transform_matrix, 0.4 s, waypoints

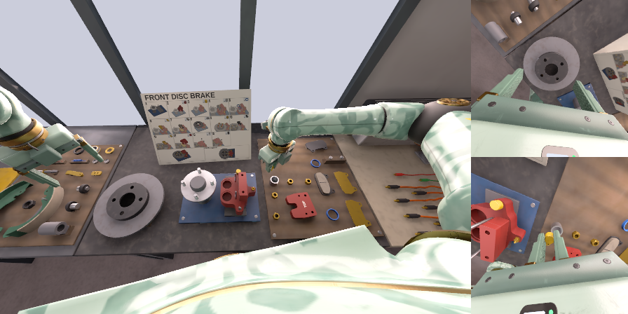R 392 -206 110, 0 0 -100, 41 -91 0, 17. L 431 367 224, -1 0 -100, 57 -82 0, 100. Base. Head -12 54. Camera 118 -15 595, 57 -12 -81, -21 -98 0
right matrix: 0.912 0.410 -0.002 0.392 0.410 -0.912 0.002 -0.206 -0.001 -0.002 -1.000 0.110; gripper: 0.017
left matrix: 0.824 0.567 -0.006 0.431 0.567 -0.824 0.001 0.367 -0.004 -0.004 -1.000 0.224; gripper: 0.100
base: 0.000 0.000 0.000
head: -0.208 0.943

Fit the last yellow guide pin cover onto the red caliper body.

right matrix: 0.965 0.263 -0.016 0.295 0.263 -0.965 0.003 -0.079 -0.015 -0.008 -1.000 0.151; gripper: 0.000
